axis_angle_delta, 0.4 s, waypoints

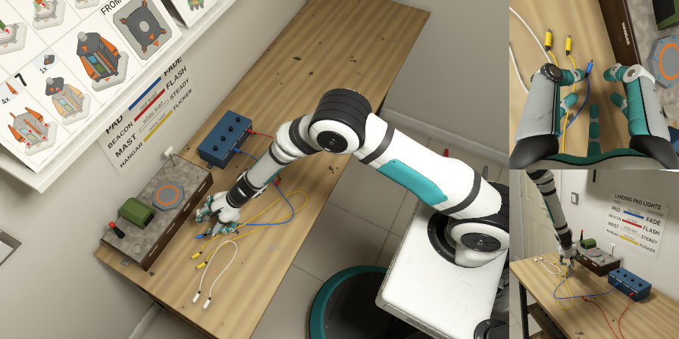R 685 163 80, 44 35 -83, 40 -90 -17, 59, tips 0 -38 147, 35 -12 146, 22 30 147, -22 31 147, -36 -12 147. Base. Camera 265 502 1190, 31 -44 -84, -85 -52 -4

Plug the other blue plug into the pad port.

position: 0.5 0.8 -0.6; rotation: -0.03 0.04 1.00 1.0; gripper: 5.0; thumb: 0.0 0.5 0.0; index: -0.5 0.2 0.0; middle: -0.3 -0.6 0.0; ring: 0.4 -0.5 0.0; little: 0.5 0.1 0.0
